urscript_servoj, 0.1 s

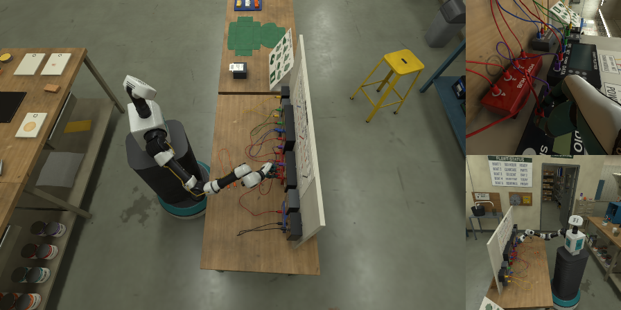R joints 32 45 91 67 -62 -86, 623 -447 203, 74 -28 -61, 36 93 0, 4, tips 15 32 124, 16 57 126, 7 45 63, -10 43 56, -22 42 51. Torso joints 324. Base. Camera 272 -956 1562, 10 46 -88, 96 -29 -5
servoj([0.5542, 0.7855, 1.5955, 1.1636, -1.0871, -1.5090])
rq_move(245)
set_thumb([0.015, 0.032, 0.124])
set_index([0.016, 0.057, 0.126])
set_middle([0.007, 0.045, 0.063])
set_ring([-0.010, 0.043, 0.056])
set_little([-0.022, 0.042, 0.051])
set_torso([0.324])
set_base([0.000, 0.000, 0.0000])

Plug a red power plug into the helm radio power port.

servoj([0.5544, 0.7847, 1.5955, 1.1621, -1.0873, -1.5076])
rq_move(255)
set_thumb([0.021, 0.068, 0.107])
set_index([0.023, 0.023, 0.107])
set_little([-0.021, 0.041, 0.051])
set_base([0.000, 0.000, -0.0001])
